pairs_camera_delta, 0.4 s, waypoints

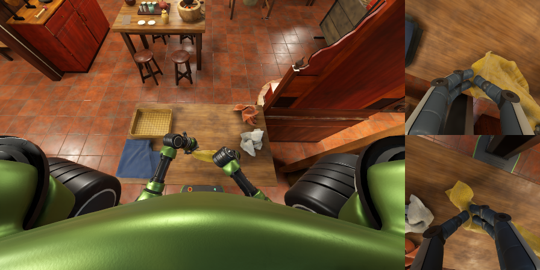R 158 166 831, 0 41 91, -92 36 -16, 0, tips 0 -13 145, 12 2 147, -12 6 147. L -72 99 862, 1 41 91, 95 -29 12, 0, tips 0 10 145, 12 -6 146, -12 -8 146. Base. Head 0 66. Camera 1813, 0 -41 -91

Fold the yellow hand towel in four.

R: position x=-3 y=-69 z=-30 rotation rx=+0.5 ry=-4.1 rz=-9.4 grip=-1 thumb thumb_x=+0 thumb_y=+33 thumb_z=-20 index index_x=+0 index_y=-26 index_z=-16 middle middle_x=+0 middle_y=-27 middle_z=-16 | L: position x=-14 y=-31 z=-47 rotation rx=-0.5 ry=-4.6 rz=-9.1 grip=-1 thumb thumb_x=+0 thumb_y=-32 thumb_z=-20 index index_x=+0 index_y=+27 index_z=-15 middle middle_x=+0 middle_y=+25 middle_z=-14 | base forward=+1 left=+0 turn_left=+0.0 | head pan=+0.1 tilt=+0.0
